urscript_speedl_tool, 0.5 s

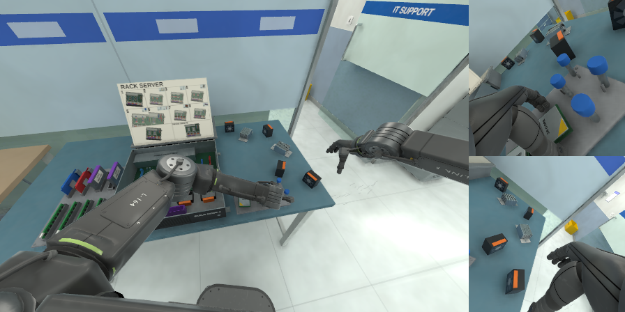R 360 419 380, 0 100 0, 8 0 100, 81, tips 13 -10 103, 18 89 104, 3 90 105, -11 90 102, -24 88 86. L 120 621 348, 0 100 -1, 8 0 -100, 64, tips 13 -1 105, 20 -78 105, 5 -78 105, -8 -34 56, -18 -33 50. Base. Camera 638, 0 72 69, 100 0 0

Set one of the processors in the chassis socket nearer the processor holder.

speedl(in_tool([0.000, 0.000, 0.000, 0.00, 0.00, 0.00]), a=5) # right
rq_move(0) # right
set_thumb([0.000, 0.000, 0.000]) # right
set_index([0.000, 0.000, 0.000]) # right
set_middle([0.000, 0.000, 0.000]) # right
set_ring([0.000, 0.000, 0.000]) # right
set_little([0.000, 0.000, 0.000]) # right
speedl(in_tool([0.001, -0.009, 0.001, 0.01, 0.01, 0.00]), a=5) # left
rq_move(104) # left
set_thumb([0.001, -0.021, 0.000]) # left
set_index([0.000, 0.016, 0.000]) # left
set_middle([0.000, 0.014, 0.000]) # left
set_ring([0.000, 0.000, 0.000]) # left
set_little([0.000, 0.000, 0.000]) # left
set_base([0.000, 0.000, 0.000])
